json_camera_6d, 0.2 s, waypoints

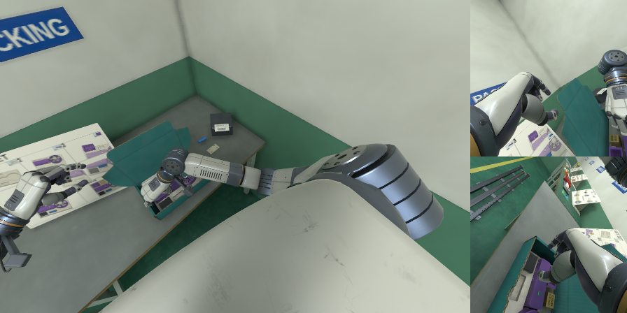R -296 164 642, -20 46 86, -76 49 -44, 37, tips 15 11 125, 15 82 125, 6 43 74, -10 40 66, -21 39 59. L -438 54 465, 32 -30 90, -23 90 38, 22, tips 15 -21 124, 15 -73 125, 7 -44 74, -10 -40 66, -21 -39 59. Base. Camera 1518, 0 -56 -83
{"right": {"position": [-0.296, 0.164, 0.642], "rotation": [0.622, 0.743, -0.248, -0.756, 0.488, -0.437], "gripper": 0.037, "thumb": [0.015, 0.011, 0.125], "index": [0.015, 0.082, 0.125], "middle": [0.006, 0.043, 0.074], "ring": [-0.010, 0.040, 0.066], "little": [-0.021, 0.039, 0.059]}, "left": {"position": [-0.438, 0.054, 0.465], "rotation": [0.919, 0.327, -0.222, -0.227, 0.896, 0.381], "gripper": 0.022, "thumb": [0.015, -0.021, 0.124], "index": [0.015, -0.073, 0.125], "middle": [0.007, -0.044, 0.074], "ring": [-0.010, -0.040, 0.066], "little": [-0.021, -0.039, 0.059]}, "base": [0.000, 0.000, 0.000]}

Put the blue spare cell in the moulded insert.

{"right": {"position": [-0.296, 0.164, 0.643], "rotation": [0.620, 0.744, -0.251, -0.759, 0.488, -0.431], "gripper": 0.037, "thumb": [0.015, 0.011, 0.125], "index": [0.015, 0.082, 0.125], "middle": [0.006, 0.044, 0.073], "ring": [-0.010, 0.040, 0.065], "little": [-0.021, 0.039, 0.060]}, "left": {"position": [-0.437, 0.053, 0.465], "rotation": [0.919, 0.327, -0.222, -0.227, 0.896, 0.381], "gripper": 0.023, "thumb": [0.015, -0.022, 0.124], "index": [0.015, -0.072, 0.125], "middle": [0.007, -0.044, 0.074], "ring": [-0.010, -0.041, 0.066], "little": [-0.021, -0.039, 0.059]}, "base": [0.000, -0.001, 0.000]}
